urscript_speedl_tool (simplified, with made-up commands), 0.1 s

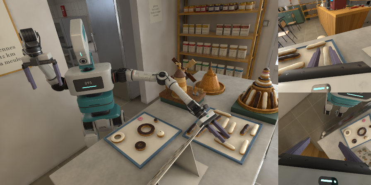R -532 355 854, 0 100 0, 99 0 10, 128. L 419 760 772, 54 47 -70, -80 0 -61, 39. Base. Camera 822, -5 47 88, 99 11 0

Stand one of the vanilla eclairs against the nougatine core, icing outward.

right: speedl(in_tool([0.000, 0.000, 0.000, 0.00, 0.00, 0.00]), a=5)
right: rq_move(0)
left: speedl(in_tool([-0.063, 0.003, 0.070, 0.07, 0.01, -0.04]), a=5)
left: rq_move(178)
set_base([0.000, 0.000, 0.00])
